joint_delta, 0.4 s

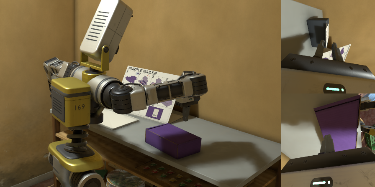R joints 101 22 -104 82 -79 81 -36, 500 -81 155, 1 1 -100, -100 -6 -1, 0. L joints 65 90 -136 60 -91 -63 106, 343 721 86, 98 20 -8, 12 -19 97, 25. Torso joints 427. Base. Camera -667 -1367 768, 55 79 -28, 83 -56 5

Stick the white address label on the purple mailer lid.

R500501500501500500500500 L303401651385590453636500 B500500500
